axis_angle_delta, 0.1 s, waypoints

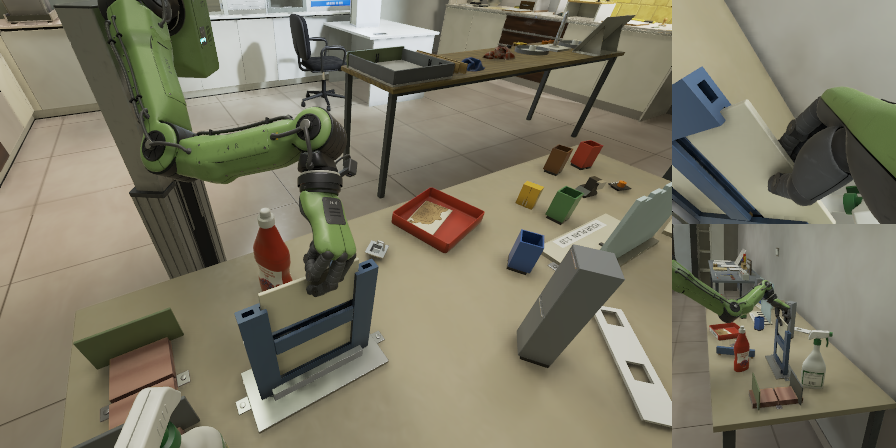R 477 -601 1140, -36 -25 -90, 59 -81 -1, 3, tips 15 36 124, 24 55 126, 7 53 125, -10 42 58. Base. Camera 527 -920 1517, -4 78 -63, 100 7 1

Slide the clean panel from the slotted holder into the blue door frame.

position: 0.0 0.0 -2.4; rotation: 0.42 0.31 0.85 0.8; gripper: 0.0; thumb: 0.0 0.6 -0.2; index: -0.1 -0.3 -0.1; middle: -0.1 -0.6 -0.3; ring: 0.0 -0.1 0.0
